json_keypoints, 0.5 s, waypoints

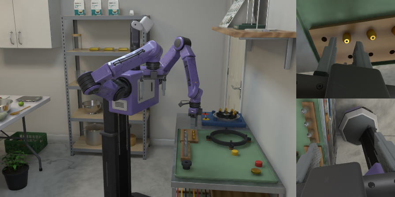R 346 -296 359, 0 0 -100, -81 -59 0, 94. L 400 121 70, 0 1 -100, 8 -100 -1, 31. Base. Camera 1060 -1536 705, -50 83 -25, 86 51 0
{"right": {"points": [345.5, -295.8, 478.7, 391.6, -262.1, 358.7, 299.6, -329.4, 358.7]}, "left": {"points": [400.9, 119.8, 190.0, 402.4, 95.4, 69.8, 398.5, 145.7, 70.1]}, "base": [0.0, 0.0, 0.000]}

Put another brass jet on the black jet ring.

{"right": {"points": [345.4, -295.2, 478.8, 391.5, -261.6, 358.8, 299.5, -328.9, 358.7]}, "left": {"points": [399.5, 117.9, 155.7, 402.0, 92.8, 35.7, 398.5, 143.2, 35.7]}}
